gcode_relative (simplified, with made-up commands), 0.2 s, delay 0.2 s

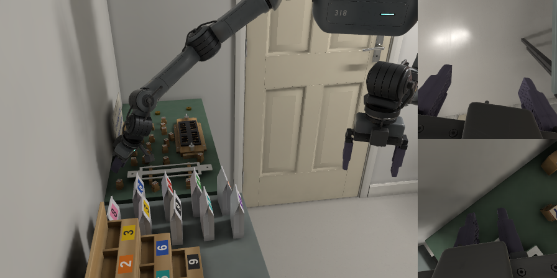R 408 -750 59, -3 -52 -85, -100 5 0, 29. L 565 29 291, 0 0 -100, 0 -100 0, 94. Base. Camera 1365 -97 773, -83 -27 -48, -30 95 -2

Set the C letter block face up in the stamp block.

G4 P0
